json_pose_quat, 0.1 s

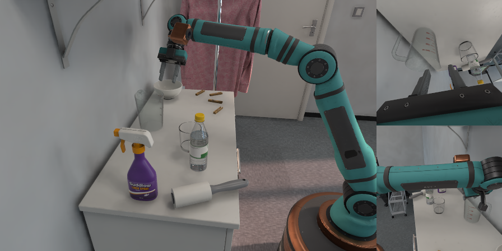R 656 593 1063, -42 48 -77, -69 -72 -8, 44. Camera -231 998 1413, 75 -43 -51, -49 -87 0
{"arm": {"position": [0.656, 0.593, 1.063], "rotation": [0.157, -0.879, 0.338, 0.297], "gripper": 0.044}}

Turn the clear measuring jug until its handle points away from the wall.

{"arm": {"position": [0.653, 0.597, 1.056]}}
